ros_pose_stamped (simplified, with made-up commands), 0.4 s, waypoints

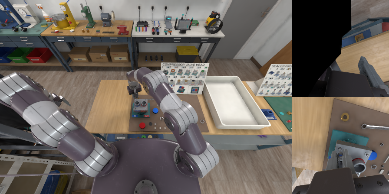R 503 87 160, -1 -1 -100, 40 -92 0, 14. L 354 574 216, 1 1 -100, 83 -55 0, 94. Base. Head 0 55. Camera 15 5 855, 57 0 -82, 0 -100 0
right_pose: {position: {x: 0.5030, y: 0.0868, z: 0.1602}, orientation: {x: 0.979, y: 0.205, z: -0.004, w: 0.002}}
right_gripper: {position: 0.0143}
left_pose: {position: {x: 0.3545, y: 0.5736, z: 0.2161}, orientation: {x: -0.881, y: -0.474, z: -0.006, w: 0.004}}
left_gripper: {position: 0.0940}
base: {forward: 0.0000, left: 0.0000, turn_left: 0.000}
head: {pan: 0.002, tilt: 0.960}

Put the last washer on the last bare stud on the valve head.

right_pose: {position: {x: 0.5028, y: 0.0869, z: 0.1563}, orientation: {x: 0.978, y: 0.210, z: -0.004, w: -0.002}}
right_gripper: {position: 0.0119}
left_pose: {position: {x: 0.3607, y: 0.4228, z: 0.2163}, orientation: {x: -0.944, y: -0.330, z: -0.006, w: 0.001}}
head: {pan: 0.000, tilt: 0.960}
